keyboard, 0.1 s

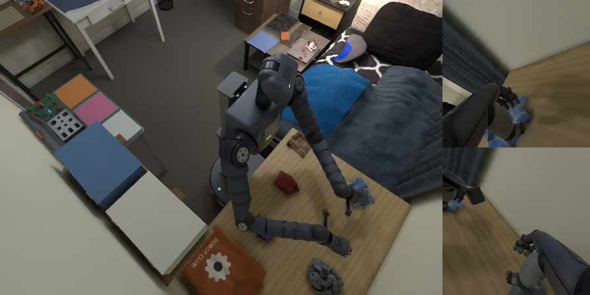R 504 1203 76, 17 98 -5, 93 -18 -31, 46, tips 15 16 124, 21 77 125, 4 77 125, -13 78 121, -28 79 109. L 688 1286 283, 21 98 -1, -98 21 8, 39, tips 14 -20 124, 21 -74 125, 4 -75 125, -13 -75 122, -27 -78 110. Base. Camera 1310, -3 90 44, 100 3 0

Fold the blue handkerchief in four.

L> f7 w1
